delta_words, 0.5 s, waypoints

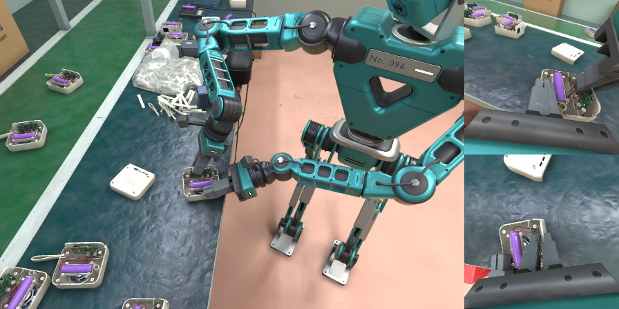R -83 657 566, -39 91 -13, -17 6 98, 11. L -48 668 488, -93 33 -16, -17 0 99, 2. Camera 1464, 2 73 69, 100 -2 0

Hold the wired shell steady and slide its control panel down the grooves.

R down 1 tipaway 0 open 12 L down 1 tipaway 0 open 11
